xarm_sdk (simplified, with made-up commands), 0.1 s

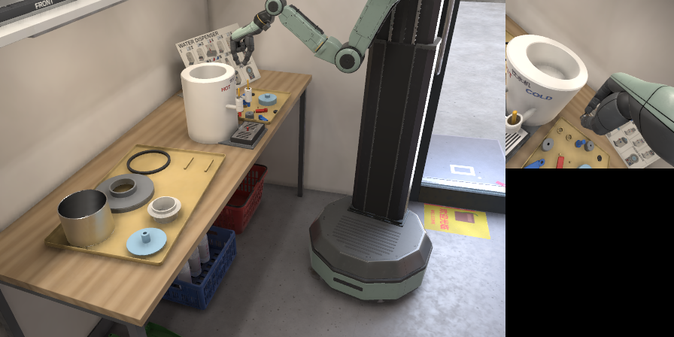R 203 -568 1063, 2 -9 -100, 28 -96 9, 2, tips 20 41 149, 21 69 151, 8 54 75, -13 51 67. Base. Camera 1676 371 1683, -71 -44 -55, -50 86 -4
arm.set_servo_cartesian([203.0, -567.9, 1062.9, 174.7, 0.1, 16.4])
arm.set_gripper_position(14)
arm.move_thumb(19.6, 40.7, 148.6)
arm.move_index(21.5, 69.0, 150.5)
arm.move_middle(8.4, 54.2, 75.3)
arm.move_ring(-13.4, 51.5, 67.3)
base.move(0.0, 0.0, 0.0)

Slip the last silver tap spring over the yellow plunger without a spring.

arm.set_servo_cartesian([238.6, -536.2, 1099.6, 175.2, 0.0, 6.1])
arm.set_gripper_position(0)
arm.move_thumb(20.4, 50.0, 146.0)
arm.move_index(22.5, 60.2, 147.7)
arm.move_middle(8.4, 53.3, 75.7)
arm.move_ring(-13.3, 50.6, 67.9)
base.move(-0.2, 0.0, 0.0)
